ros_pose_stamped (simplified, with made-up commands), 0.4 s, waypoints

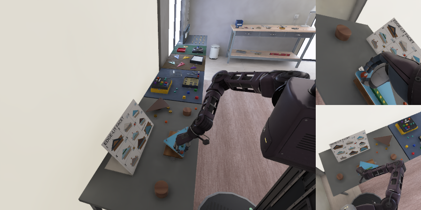R 409 -27 819, 0 0 -100, 87 50 0, 19, tips 12 22 104, 21 53 105, 5 53 106, -8 36 47, -18 35 43. Base. Camera 276 492 1501, 37 -72 -59, -90 -43 -3
pose: {position: {x: 0.4090, y: -0.0269, z: 0.8192}, orientation: {x: 0.501, y: 0.865, z: -0.001, w: 0.001}}
gripper: {position: 0.0190}
thumb: {thumb_x: 0.0121, thumb_y: 0.0215, thumb_z: 0.1040}
index: {index_x: 0.0207, index_y: 0.0531, index_z: 0.1053}
middle: {middle_x: 0.0052, middle_y: 0.0532, middle_z: 0.1056}
ring: {ring_x: -0.0083, ring_y: 0.0359, ring_z: 0.0474}
little: {little_x: -0.0183, little_y: 0.0352, little_z: 0.0430}
base: {forward: 0.0000, left: 0.0000, turn_left: 0.000}

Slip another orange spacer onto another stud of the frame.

pose: {position: {x: 0.4086, y: -0.0274, z: 0.8654}, orientation: {x: 0.501, y: 0.865, z: 0.000, w: 0.001}}
gripper: {position: 0.0314}
thumb: {thumb_x: 0.0121, thumb_y: 0.0175, thumb_z: 0.1050}
index: {index_x: 0.0197, index_y: 0.0611, index_z: 0.1053}
middle: {middle_x: 0.0052, middle_y: 0.0622, middle_z: 0.1056}
ring: {ring_x: -0.0082, ring_y: 0.0346, ring_z: 0.0535}
little: {little_x: -0.0174, little_y: 0.0331, little_z: 0.0490}
